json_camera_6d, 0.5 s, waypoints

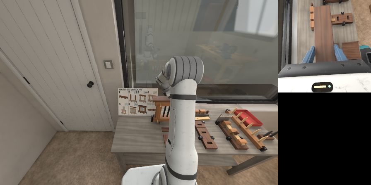R 288 51 803, 58 65 49, -2 61 -79, 55. Base. Camera 1613, 0 -79 -62
{"arm": {"position": [0.288, 0.051, 0.803], "rotation": [0.817, -0.447, -0.364, -0.017, 0.612, -0.791], "gripper": 0.055}, "base": [0.000, 0.000, 0.000]}

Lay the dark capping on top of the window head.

{"arm": {"position": [0.290, 0.050, 0.808], "rotation": [0.821, -0.441, -0.363, -0.014, 0.619, -0.785], "gripper": 0.043}, "base": [0.000, 0.000, 0.000]}
